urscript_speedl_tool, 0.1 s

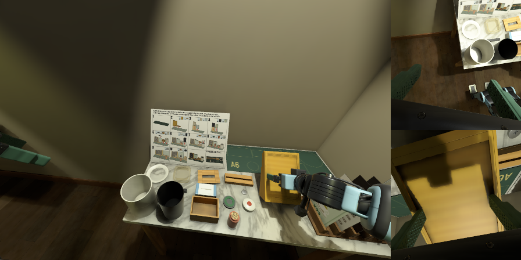R 364 511 330, 8 74 67, -99 -1 12, 104. L -388 237 223, 19 91 37, 89 -1 -45, 110. Base. Camera 630, 0 62 79, 100 0 0

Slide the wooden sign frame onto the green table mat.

speedl(in_tool([-0.012, 0.003, 0.012, 0.00, -0.58, 0.00]), a=5) # right
rq_move(0) # right
speedl(in_tool([0.000, 0.000, 0.000, 0.00, 0.00, 0.00]), a=5) # left
rq_move(0) # left
set_base([0.000, 0.000, 0.00])
